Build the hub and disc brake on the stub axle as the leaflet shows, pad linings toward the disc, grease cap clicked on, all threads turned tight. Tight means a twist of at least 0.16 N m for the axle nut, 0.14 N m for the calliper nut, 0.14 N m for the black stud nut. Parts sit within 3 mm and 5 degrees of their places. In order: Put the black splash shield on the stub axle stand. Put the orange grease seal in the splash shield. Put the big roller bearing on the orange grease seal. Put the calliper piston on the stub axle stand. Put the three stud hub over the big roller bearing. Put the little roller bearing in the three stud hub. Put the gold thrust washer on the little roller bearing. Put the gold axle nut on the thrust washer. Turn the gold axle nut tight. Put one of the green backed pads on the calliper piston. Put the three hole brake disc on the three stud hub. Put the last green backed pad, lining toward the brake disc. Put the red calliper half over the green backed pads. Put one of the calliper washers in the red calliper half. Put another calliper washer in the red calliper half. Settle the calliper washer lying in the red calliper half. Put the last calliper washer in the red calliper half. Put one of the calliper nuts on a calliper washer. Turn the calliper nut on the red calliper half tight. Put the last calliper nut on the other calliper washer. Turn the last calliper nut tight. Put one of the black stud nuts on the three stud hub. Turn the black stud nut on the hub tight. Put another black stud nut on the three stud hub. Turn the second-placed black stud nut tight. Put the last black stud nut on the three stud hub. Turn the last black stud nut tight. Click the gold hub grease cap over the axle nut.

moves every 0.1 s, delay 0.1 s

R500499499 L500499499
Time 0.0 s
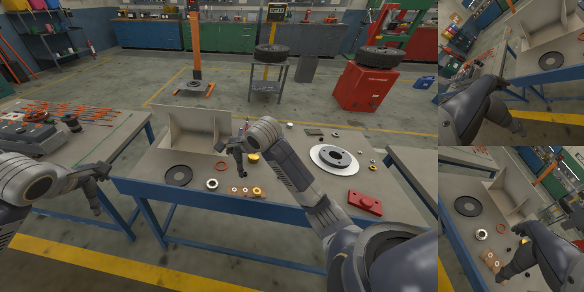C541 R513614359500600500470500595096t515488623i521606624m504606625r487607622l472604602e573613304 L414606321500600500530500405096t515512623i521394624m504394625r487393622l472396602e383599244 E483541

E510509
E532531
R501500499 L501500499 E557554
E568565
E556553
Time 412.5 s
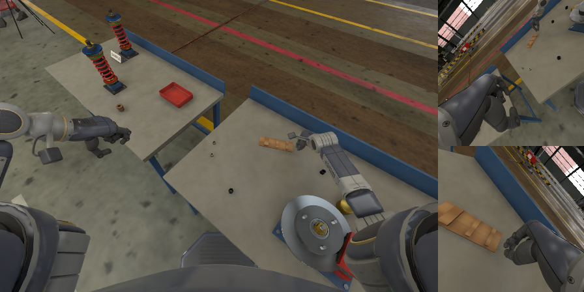C557 R596678363501600500530500595000t516538625i524551626m506554625r490540566l479539559e597614261 L421611319500600500429500429017t517476607i517431607m507457574r490460566l479461559e380591235 E500557

R494477484500492500500t500505499i499497499m500497499r500500499
R490467478500488500500t501510496i498495497m499495497r500500497l500500498
R488458472500483500500t501511495i498494497m499495497l501500497e517489474
R486453468500478500500t501506498i499497499m500497499r500500497l501501497
R485451466499474501500t501503500i500498500m500499500r500500497l501501498
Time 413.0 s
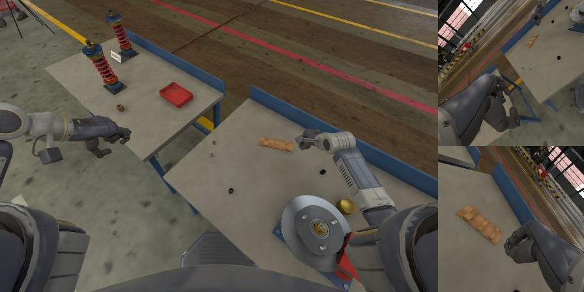C557 R591662353501600501509499600000t515543624i523550625m506551625r490540564l479539557e601613250 L422611319500600500429500429017t517476607i517431607m507457574r490460566l479461559e380591235 E500557

R485450466499472501500t501503499r500500497l500500498
R485449467499472501500r500501498l500500498
R485449467499472501500t500503499i499498499l500500499e522470486
R485449466499472500500l500500501e520470489
R485449466499474500500t501504499r499501500l500500501e516473491
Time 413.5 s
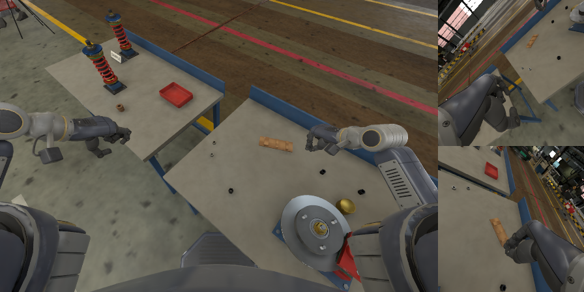C557 R583635335501600500459500591000t514541624i523549625m506551625r491541560l479540554e613600239 L421611319500600500429500429017t517476607i517431607m507457574r490460566l479461559e380591235 E500557

R486453469499477501500t501504499e513477494
R487458472499481501500r500500501e510481497 L500500499
R490467478500487501500e507485498
R493476485500492501500
R496486491499496501500l500500501
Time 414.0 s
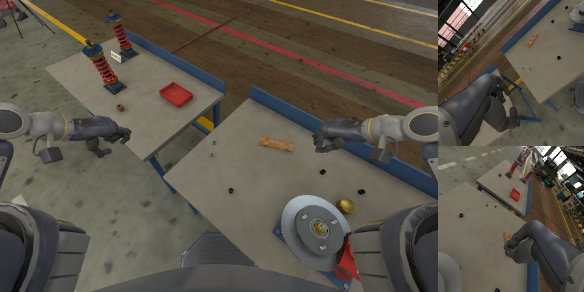C557 R577614322500600501432500573000t514540625i523548625m506551625r490541561l479540555e619588235 L422611319500600500429500429017t517476607i517431607m507457574r490460566l479461559e380591236 E500557

R499495496499498500500
Ri501501500
hold
hold
Rt501503498i500502500
Rr500500501 B504505500
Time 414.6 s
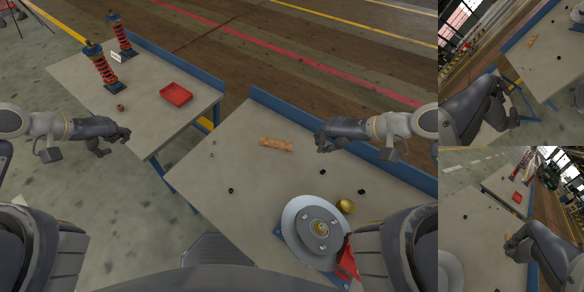C557 R576611320500600500429500570000t514541625i523548625m506551625r490541562l478540556e620586235 L421611319500600500429500429017t517476607i517431607m507457574r490460566l479461559e380591236 E500557

Rt501504499 B513515500
Ri501501500r499500500 B523527501
Rl501500499 B528534501
Rr500500499 B528534501
Rt501503498i500502500 B522527501
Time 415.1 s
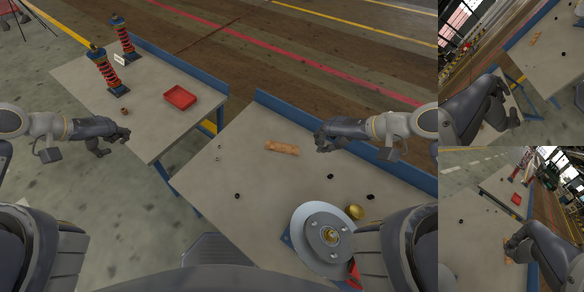C557 R575611320500600500429500570000t514540624i524548625m506550625r490541562l478540556e618586237 L420610319499600501429500429017t517476607i517431607m507457574r490460566l479461559e378591237 E500557

Rt500503499l500500501 B512514501
Rt500504498l500500501
Rl501500500
Rt501504499l500500499
Rt501504499l500500499
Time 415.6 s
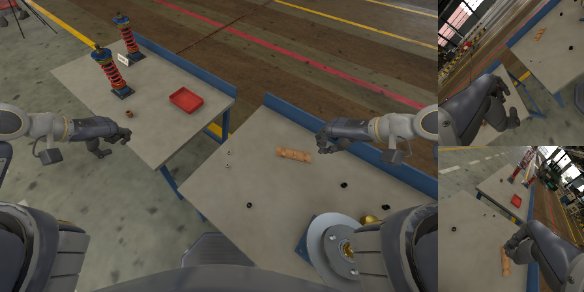C557 R577611319500600500429500570000t514540624i523548625m506550625r490541561l479540556e620586234 L422610318500600500429500429017t517476607i517431607m507457574r490460566l479461559e381591235 E500557

Rr500501499
hold
hold
hold
hold
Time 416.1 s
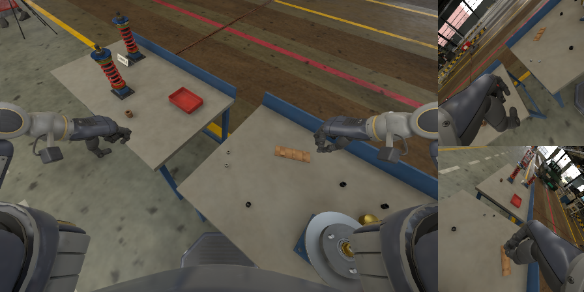C557 R577611320500600500429501570000t514540624i523548625m506550625r490541561l478540555e621586235 L422611319500600500429500429017t517476607i517431607m507457574r490460566l479461559e381591235 E500557

hold
Rt500501500i501506502m500498499 L500500500
Rt500487503i503521505m499492489r500500501
Rt499470503i499541503m499487471r500500502l501500501
Rt497454499i494547498m500493458l500500502
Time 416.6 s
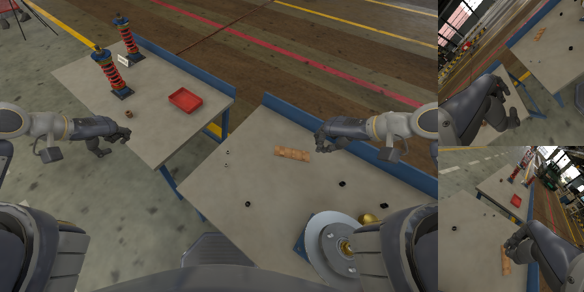C557 R576611320500600500429500570000t514538625i524555627m505548622r490542561l478540555e620586235 L421611319500600500429500429017t517476607i517431607m507457574r490460566l479461559e380591236 E500557

Rt501464497i492536495m501501466r500500502l500500503
Rt502475495i494521495r500500502
Rt503489497i496511496
Rt501495499m500502497r500500502l500500501
Rm500502497
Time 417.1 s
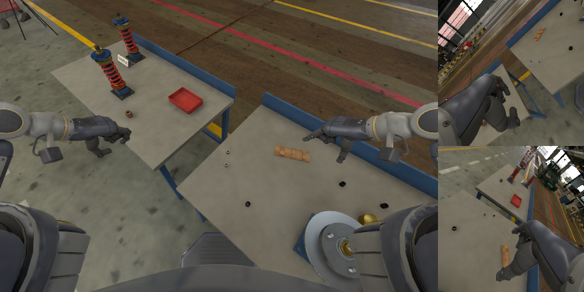C557 R576611320500600500429500570068t515489623i516602625m506542577r490541564l478540558e620586235 L421611319500600500429500429017t517476607i517431607m507457574r490460566l479461559e380591236 E500557

Rr500499501l500499501
Rr500499501
Rt500501500i499500500l501499501
R501504501500503500500t500509501i500492500
R502510505500508500500t500514501i500489500
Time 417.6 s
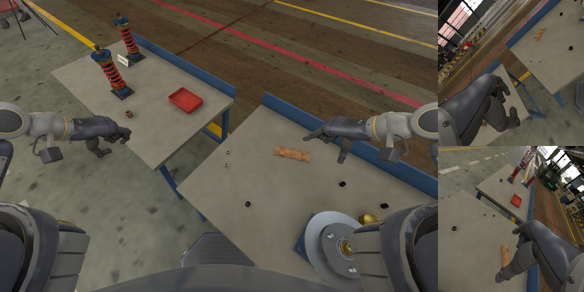C557 R576611320500600500429500570069t515488623i515601625m506544574r490540566l478539560e620586235 L421611319500600500429500429017t517476607i517431607m507457574r490460566l479461559e380591236 E500557

R503517509501515500500t500514499i500490497
R504523512501523500500t500512493i500489488
R506526513501529500500t501513485i501488482
R506527514501531500500t501511485i501490486
R505526514501532500500t501511489i501491493
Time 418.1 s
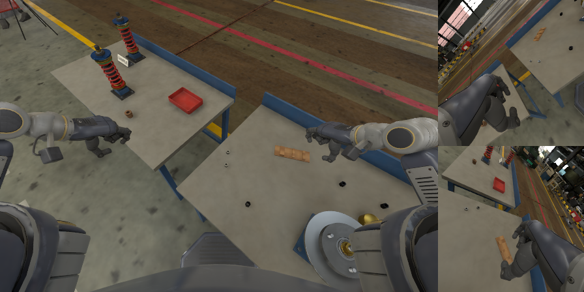C557 R579623326500600500462500592034t516512614i516579611m506544574r490540566l479539560e616593233 L422611319500600500429500429017t517476607i517431607m507457574r490460566l479461559e380591236 E500557

R505525514501533500500t500506497i500501500
R505525514501534499500t500506498i501496499m500500499r500500499l500500499
R505527514501534499500i500496500m500499500r499500500e480527515
R506530515501534499500
R508534518501533499500i500497501m500500501r500500501
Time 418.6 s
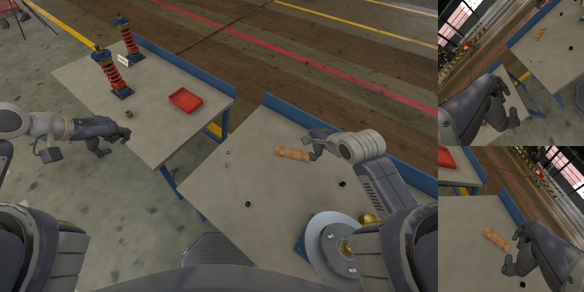C557 R582637334500600501523499597020t516522606i517571607m506543574r490540566l479539559e607606237 L422611319500600500429500429017t517476607i517431607m507457574r490460566l479461559e380591236 E500557

R508536519501533499500t500501500i500498500
R508537520501534499500t501502500e474521529
R508535518501534499500i501496498m500500499r500500499e478515533
R507531516500534499500t501500500i500499500r499500500l500500501e481509535
R506528514500534499500t500501500i500501500r499500500e483503538
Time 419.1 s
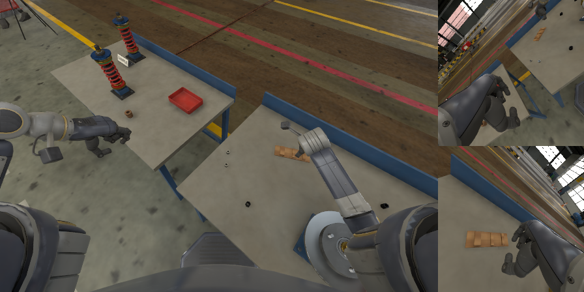C557 R586656345502600502575497566016t517524606i517568607m506543574r490540566l479539559e593619251 L422611319500600500430500429017t517476607i517431607m507457574r490460566l479461559e380591235 E500557

R506526514501533499500r500500501e485499540
R506526514501533499500m500500501r501500500e486495543
R506526514500533499500
R506526515500532499500
R505526515501530499500
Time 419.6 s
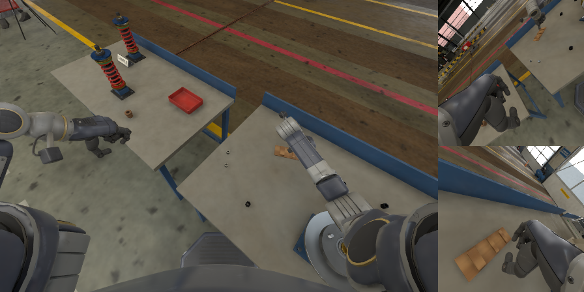C557 R589671353504600499599496509016t517525606i517569607m506543575r490540566l479539560e585618273 L422611319500600500429500429017t517476607i517431607m507457574r490460566l479461559e380591235 E500557

R504523513501524499500
R504519509501517500500
R503512505500510500500
hold
hold
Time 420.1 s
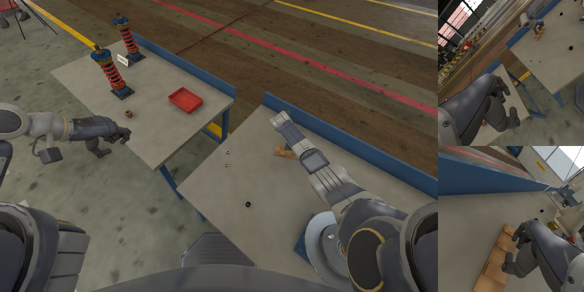C557 R590681358505600498597495475016t517525606i517569607m506543575r491540566l479539560e575611291 L422611319500600500429500429017t517476607i517431607m507457574r490460566l479461559e380591235 E500557

hold
hold
hold
R502506498501500500500
R502513497
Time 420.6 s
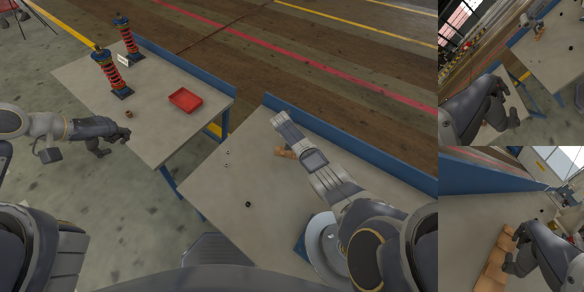C557 R591682359505600499597495476016t517525606i517569607m506543575r491540566l479539560e574611291 L422611319500600500429500429017t517476607i517431607m507457574r490460566l479461559e380591235 E500557

R501516496
R501515498
R500509499
Rt501499500
hold
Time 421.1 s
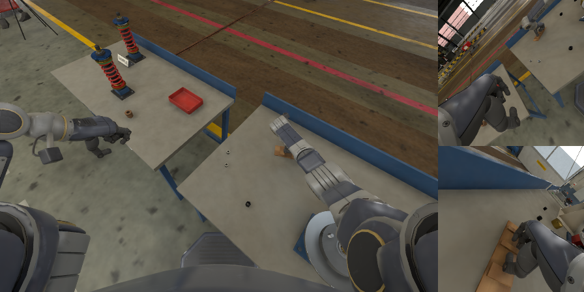C557 R591687359505600500597495476015t516526606i517569607m506543575r491540566l479539560e573611293 L422611319500600500429500429017t517476607i517431607m507457574r490460566l479461559e381591236 E500557

R501505498t501498501
hold
R500503498
R500502498t502499501
R500502498t502499501
hold
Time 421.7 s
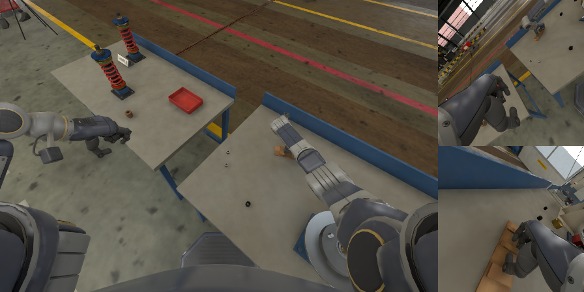C557 R591687359504600500597496476016t516525606i517569607m506543575r491540566l479539560e573611292 L422611319500600500429500429017t517476607i517431607m507457574r490460566l479461559e381591236 E500557

hold
Rt501505500i500495500
hold
hold
R501502498i501495500
hold
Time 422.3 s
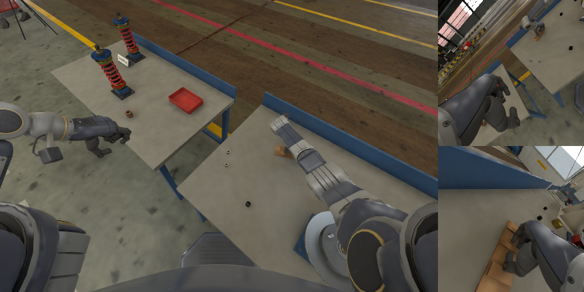C557 R591687359504600500597496476012t517527607i517565607m506543575r491540566l479539560e573611292 L422611319500600500429500429017t517476607i517431607m507457574r490460566l479461559e381591236 E500557

Rt501503499i501495500
Rt500503500i500495500
Ri500495500
Rt500503500i500495500
Rt500503500i500495500
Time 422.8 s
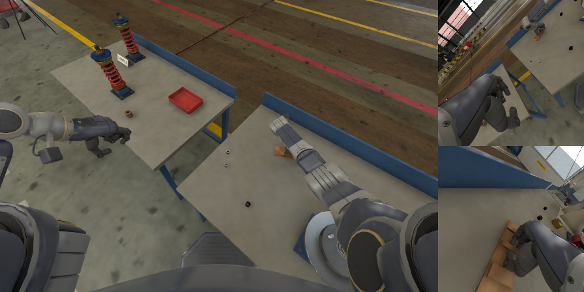C557 R591688358505600499597495476003t517532607i518558608m506543575r491540566l479539560e572611292 L422611319500600500429500429017t517476607i517431607m507457574r490460566l479461559e380591235 E500557

Rt500500499i500499499
Rt501502498i501497498m500500498r499500498l500501498
Rt501505497i501495496m500500497r500500497l501500497
Rm500500497r500500497l501500497
Rt500506498i501493497m500500497r500500497l501501497
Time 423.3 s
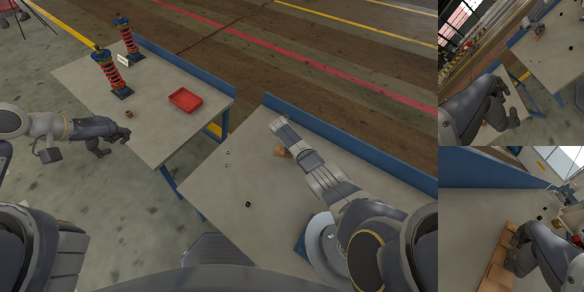C557 R591688358505600499597495476001t518533606i519556608m506543573r490540564l479539558e572611292 L422611319500600500429500429017t517476607i517431607m507457574r490460566l479461559e380591235 E500557

Rm500500497r500500497l501500497
Rm500500497r500500497l500500498
Rm500500497r500500497l500500498
hold
R500498499m500500497r500501497l500501498
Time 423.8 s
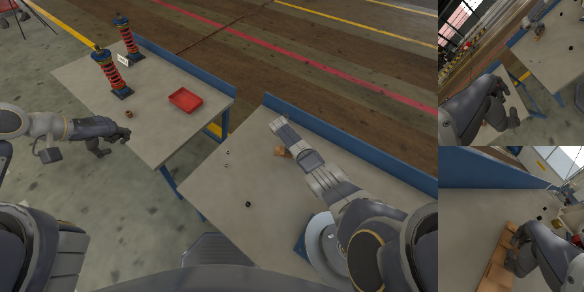C557 R591687358505600499597495476001t517534607i518556608m506543568r490540560l479540554e572611292 L422611319500600500429500429017t517476607i517431607m507457574r490460566l479461559e380591235 E500557

R500495499
R501491498t501506497m500500497l500501498
R501489498m500501498r499501499
R504489497
R510488494
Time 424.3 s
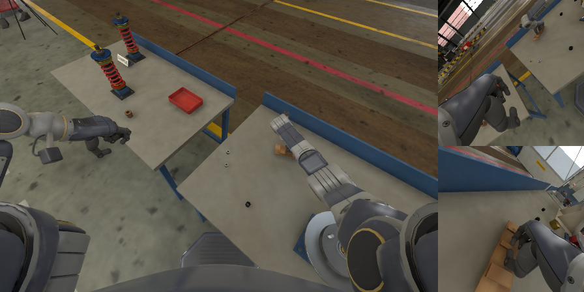C557 R591684358505600499597495476001t518533607i518556608m506544564r490541557l478541551e574611290 L422611319500600500429500429017t517476607i517431607m507457574r490460566l479461559e380591235 E500557

R520484491500501500500m500501499r500501499l500501499e517500490
R530477486500502500500
R539470482500503500500
R544465479500503500500
R547463479500504500500
